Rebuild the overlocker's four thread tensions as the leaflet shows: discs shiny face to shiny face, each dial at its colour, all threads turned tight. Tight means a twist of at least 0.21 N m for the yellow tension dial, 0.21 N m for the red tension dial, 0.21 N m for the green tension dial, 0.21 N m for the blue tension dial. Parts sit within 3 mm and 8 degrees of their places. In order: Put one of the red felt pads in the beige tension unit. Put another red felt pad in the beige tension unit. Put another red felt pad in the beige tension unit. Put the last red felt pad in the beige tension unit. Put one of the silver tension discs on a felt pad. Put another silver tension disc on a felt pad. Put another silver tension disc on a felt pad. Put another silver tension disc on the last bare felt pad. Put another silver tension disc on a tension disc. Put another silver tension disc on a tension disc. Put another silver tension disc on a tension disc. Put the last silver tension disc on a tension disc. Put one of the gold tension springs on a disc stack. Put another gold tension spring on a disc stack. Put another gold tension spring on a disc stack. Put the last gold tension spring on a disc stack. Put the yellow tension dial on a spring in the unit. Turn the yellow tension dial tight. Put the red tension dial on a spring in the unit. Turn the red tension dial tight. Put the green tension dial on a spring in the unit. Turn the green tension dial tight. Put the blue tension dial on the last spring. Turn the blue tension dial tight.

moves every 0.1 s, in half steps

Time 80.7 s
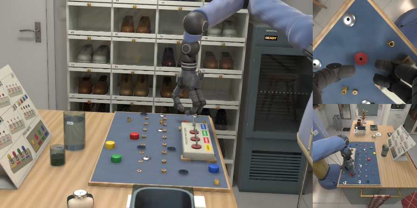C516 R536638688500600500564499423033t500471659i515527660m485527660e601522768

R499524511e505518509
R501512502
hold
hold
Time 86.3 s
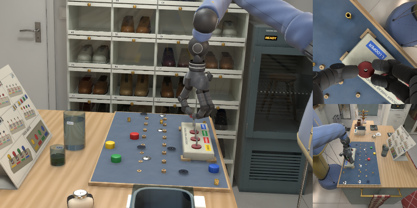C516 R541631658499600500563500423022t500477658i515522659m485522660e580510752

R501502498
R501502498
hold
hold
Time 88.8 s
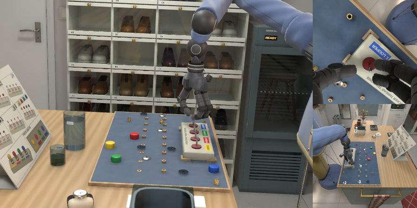C516 R540630661500600500558500418029t500474659i515525660m485525661e582510753

R456484576500552500500e552518541
R450502590500564500500e549534544
R450510590502572499500e541536540
R451514588502574501500e535536533
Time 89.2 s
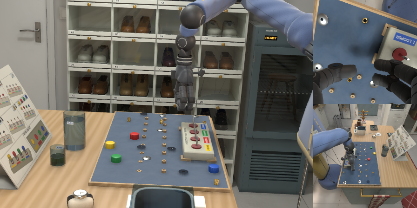C516 R530630679500600499516499401029t500474659i515525660m485525661e592515762

R453516587502574501500e531534528
R453520587502572501500e526534525
R455524585502564501500e518534520
R459528577502548501500e513532517
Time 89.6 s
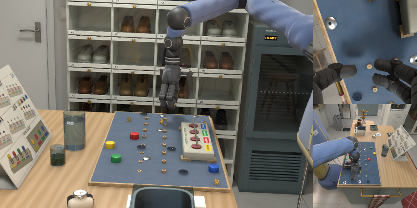C516 R519634698500600499464499407029t500474659i515525660m485525661e598522767

R465532565502534501500e508526512
R477528542502518501500
R489520520
R497508505
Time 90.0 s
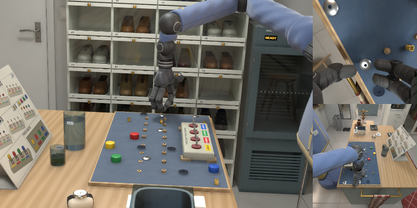C516 R514641709501600500450500414029t500474659i515525660m485525661e599526768

R499500498
hold
hold
R501508498
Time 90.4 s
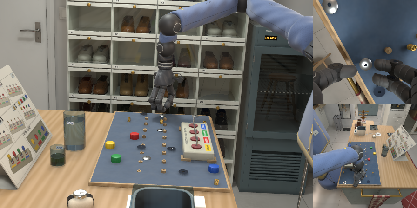C516 R514641709500600500450500413029t500474659i515525660m485525661e598526768

R501518498
R501524498
R501522498
R501516498
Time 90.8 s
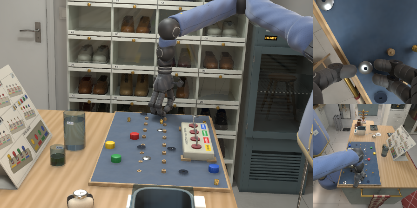C516 R513646709500600500450500413029t500474659i515525660m485525661e597528768

R501508498
R501504498
hold
hold
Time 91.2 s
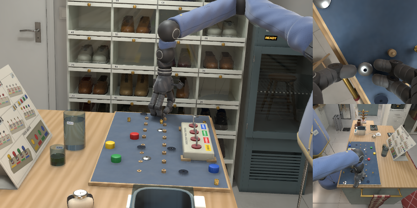C516 R513648709500600500450500413029t500474659i515525660m485525660e597529768

Rt500504500i500496500m500496500
Ri500495500m500495500
Rt500504500
Rt500504500i500496500m500496500
hold
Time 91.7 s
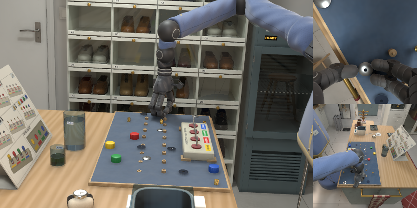C516 R513648709500600500450500413021t500476659i515521660m485520660e597529768

hold
Rt500501499i500498500m500498500
Rt500503498i500496499m500496499
Rt500505497i500495498m500495498
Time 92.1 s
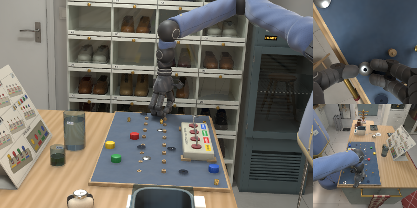C516 R513648709500600500450500413019t500478658i515519660m485519660e597529768

hold
Rt500507497i500495498m500495498
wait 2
R503490497t500506497
R505478496t500505498m500496499
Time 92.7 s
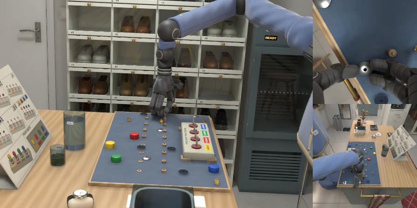C516 R513647709500600500450500413018t500478658i515519660m485518660e597529768

R506464486500494500500t500503499i500496499m500498500e506486500
R508454470500490500500e501478496
R513448446500484500500e490468486
R519450423500476500500
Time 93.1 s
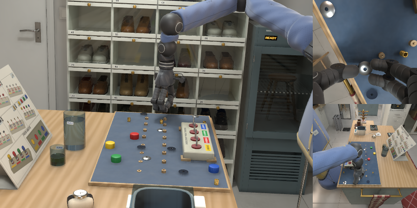C516 R515639703500600500457500410018t500478659i515519660m485517660e597524767

R523456410502472499500
R524464405500470500500
R523468403499468498500e461470468
R525472403499466498500e457466463
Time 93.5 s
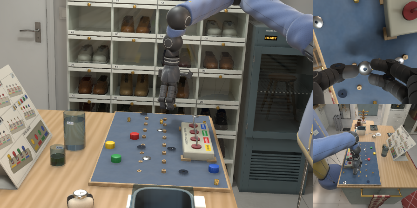C516 R519631683499600501478501402018t500478659i515519661m485517660e589516760

R523476403499464498500e454470459
R524480407499464498500e457476461
R525482409498466501500e458478458
R522482408498466501500e458476456
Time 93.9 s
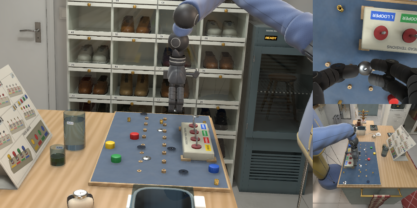C516 R524627663499600501504501400018t500478659i515519661m485517660e578509750

R524484405499466498500e451476450
R524486405499466498500e450480446
R523486403498466499500e451480442
R524488401498466499500e450480438
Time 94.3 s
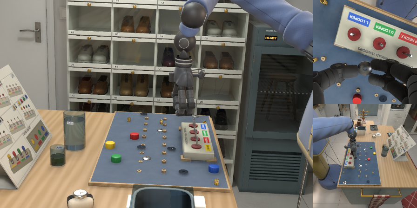C516 R529624642500600501530501405018t500478659i515519661m485517660e566502736

R526490400500468500500e446484433
R526492398500470500500e447484428
R524494399498472499500e452484423
R524498401498476499500e454488422
